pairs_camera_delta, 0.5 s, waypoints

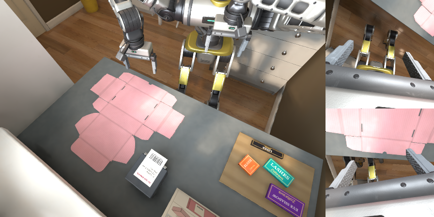R -91 -171 673, 5 49 87, -97 -20 17, 110. L 228 -220 603, 5 49 87, -97 -20 17, 110. Base. Camera 1459, -5 -49 -87

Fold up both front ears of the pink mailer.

R: position x=+0 y=-1 z=+0 rotation rx=-0.1 ry=+0.0 rz=+0.0 | L: position x=+0 y=-2 z=+0 rotation rx=-0.1 ry=+0.0 rz=+0.0 | base forward=+21 left=+0 turn_left=-2.0
